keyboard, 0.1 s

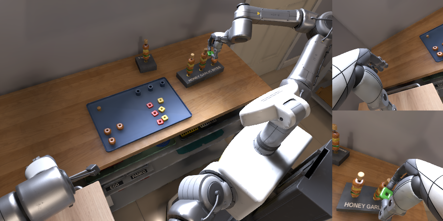R 267 768 917, -15 99 -4, -22 0 97, 12, tips 16 30 122, 18 71 123, 7 47 72, -11 45 65. L -239 643 223, 0 100 0, 69 0 -72, 104, tips 9 10 133, 25 -112 135, 6 -113 135, -11 -113 131. Camera 967, 5 80 59, 100 -6 0

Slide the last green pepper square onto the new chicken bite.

R> d12 r1 w21 q3 x12
